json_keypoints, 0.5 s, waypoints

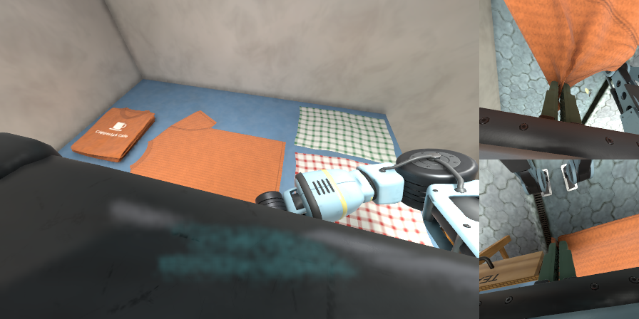R 218 -24 836, -6 1 -100, 2 100 1, 4. L 114 437 852, -8 0 -100, -1 -100 0, 6. Base. Head 14 54. Camera 93 18 1425, 56 14 -81, 25 -97 0
{"right": {"points": [226.0, -25.3, 955.9, 218.2, -35.9, 836.0, 218.6, -12.4, 836.2]}, "left": {"points": [123.3, 436.9, 971.5, 113.6, 424.7, 851.9, 113.9, 450.3, 852.0]}, "base": [0.0, 0.0, 0.000], "head": [0.250, 0.951]}

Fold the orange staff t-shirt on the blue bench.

{"right": {"points": [257.4, -26.4, 978.8, 234.0, -35.7, 861.1, 234.4, -14.9, 861.2]}, "left": {"points": [176.3, 434.6, 1027.8, 145.2, 421.8, 911.9, 145.3, 448.7, 912.0]}, "base": [0.0, -0.2, 0.000], "head": [0.249, 0.948]}
